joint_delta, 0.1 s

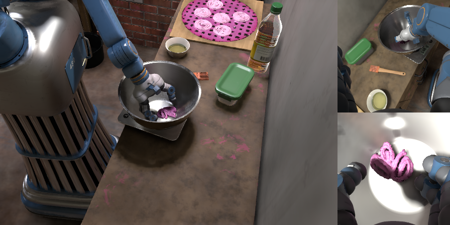R joints -69 113 -60 115 145 33 64, 471 -96 61, 54 -19 -82, -68 -68 -29, 64, tips 0 -45 117, 15 44 119, -14 39 117. L joints 7 12 -18 145 -97 -45 93, 363 132 355, 46 -73 -51, -89 -39 -23, 115, tips 0 72 116, 15 -71 117, -15 -71 117. Torso joints 321. Camera 548 -742 858, -5 61 -79, 100 10 1

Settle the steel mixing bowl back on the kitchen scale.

R497504497501493505511535t500484499i500515499m498526499 L499501501500501501500500
